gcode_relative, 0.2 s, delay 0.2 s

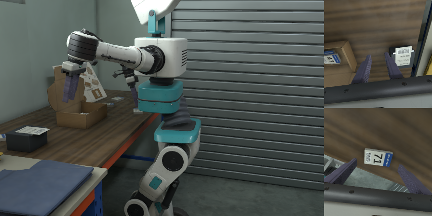R 257 -297 67, -25 -8 -96, 31 -95 0, 124. L 403 249 196, 26 0 -97, 0 100 0, 40. Base. Camera -255 1376 483, 20 -95 -25, -98 -21 3

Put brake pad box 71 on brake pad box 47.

T1 G91 G1 X-1.7 Y-0.2 Z-12.2 A0.0 B-0.4 C-0.1 S91.7
